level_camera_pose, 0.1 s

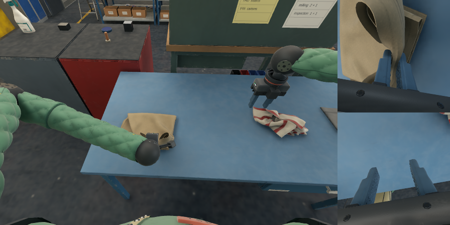R 377 489 447, 0 100 -1, 100 0 -4, 50. L -68 667 362, 3 80 60, -4 60 -80, 10. Base. Head 0 50. Camera 1522, 0 77 64, 100 0 0
R594622362500600499600500496050 L483667341503580560496560420010 B500500500 E500500

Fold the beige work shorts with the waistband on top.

L483669339503579561496561421005
